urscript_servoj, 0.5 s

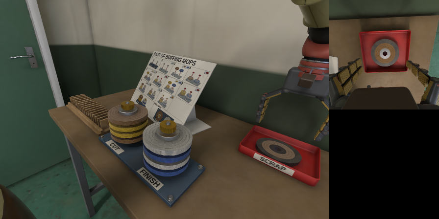R joints 48 52 16 47 1 65 -20, 565 -595 100, 1 0 -100, -48 -88 -1, 132. Torso joints 249. Base. Camera 87 -328 344, 87 21 -44, 25 -97 4
servoj([0.8428, 0.9037, 0.2709, 0.8231, 0.0100, 1.1357, -0.3512])
rq_move(0)
set_torso([0.249])
set_base([0.000, 0.000, 0.0000])

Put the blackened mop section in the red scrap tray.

servoj([0.8438, 0.5897, 0.3415, 1.0787, 0.0086, 1.1303, -0.3515])
set_base([0.000, 0.000, -0.0001])
